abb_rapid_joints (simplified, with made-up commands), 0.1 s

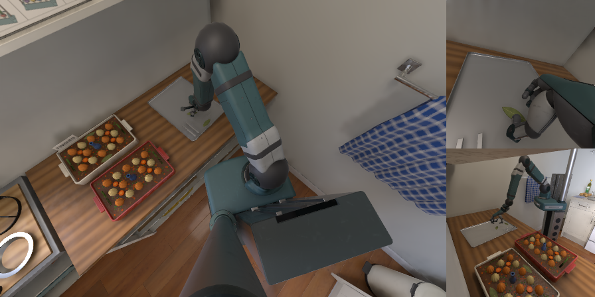R joints -19 45 118 -24 30, 564 210 42, 3 33 -94, 100 -7 1, 25, tips 16 19 106, 16 75 107, 6 43 75. Torso joints 644. Base. Camera -6 159 790, 35 -9 -93, -25 -97 0
MoveAbsJ [-19.4,45.1,117.8,-24.4,30.1], v10, fine, tool0;
g_MoveTo 25.4;
Set_thumb [15.9,18.7,106.2];
Set_index [16.3,74.7,107.5];
Set_middle [6.1,43.5,74.7];
Set_torso [644.2];
Set_base [0.0,0.0,0.0];

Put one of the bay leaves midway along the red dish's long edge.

MoveAbsJ [-19.5,45.0,117.8,-24.0,31.1], v20, fine, tool0;
g_MoveTo 25.5;
Set_thumb [16.0,18.6,106.1];
Set_index [16.2,74.8,107.5];
Set_middle [6.2,43.5,75.0];
